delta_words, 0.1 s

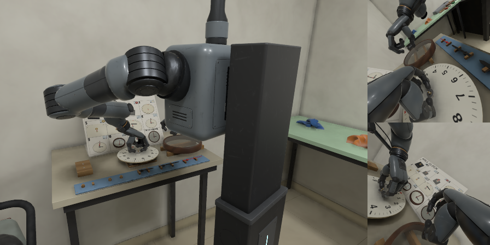R -77 375 1126, -36 91 22, -78 -42 46, 8, tips 17 29 108, 25 63 108, 6 44 75, -13 40 66. L -221 446 1023, -2 100 -1, -82 -2 -57, 9, tips 17 -28 108, 26 -64 109, 6 -44 74, -13 -41 66. Base. Camera 483, 0 27 96, 100 -1 0

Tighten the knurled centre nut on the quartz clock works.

R right 0 open 1t500500499i500500500m500500500r500500500 L up 1 tipaway 1 ccw 21 open 1t500501500i500501500m500500500r500500501
